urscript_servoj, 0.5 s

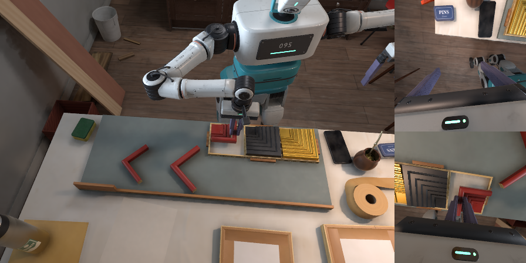R joints 85 56 -75 128 -85 101 -94, 350 -215 83, 0 -1 -100, -25 -97 0, 15. L joints 138 83 -103 124 116 -115 46, 291 365 212, 0 0 -100, 0 -100 0, 128. Torso joints 370. Base. Camera 871 -448 975, -52 8 -85, 17 99 -1
servoj([1.4885, 0.9766, -1.3027, 2.2316, -1.4888, 1.7606, -1.6355]) # right
rq_move(225) # right
servoj([2.4117, 1.4418, -1.7958, 2.1589, 2.0247, -2.0065, 0.8077]) # left
rq_move(0) # left
set_torso([0.370])
set_base([0.000, 0.000, 0.0000])

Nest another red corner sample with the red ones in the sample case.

servoj([1.4459, 0.9901, -1.3223, 2.2408, -1.5375, 1.7231, -1.6451]) # right
rq_move(234) # right
